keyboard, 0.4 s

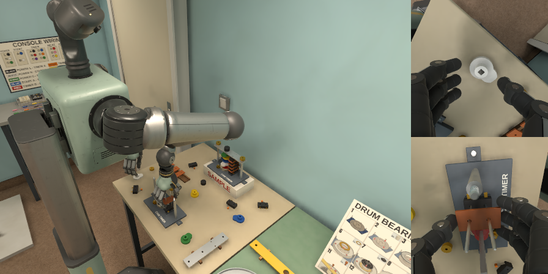R -167 854 841, -3 100 -2, -78 -3 -62, 54, tips 0 -37 145, 23 31 146, 0 34 147, -23 30 146. L -376 880 1087, -1 100 -5, 29 5 96, 48, tips 0 33 145, 23 -32 147, 0 -32 147, -23 -32 147. Base. Camera 939, 0 53 85, 100 0 0

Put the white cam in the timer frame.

R> f36 x14 L> x1
